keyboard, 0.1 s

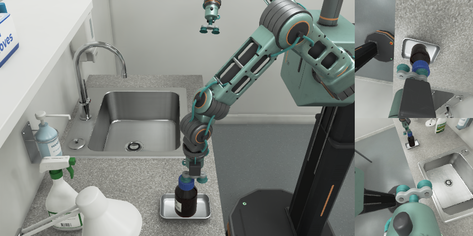R 132 482 1279, -10 71 -70, -99 -2 12, 40. L 55 717 701, 1 100 0, -100 1 3, 0. Camera 861, 0 58 82, 100 -1 0

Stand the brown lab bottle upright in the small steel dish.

-
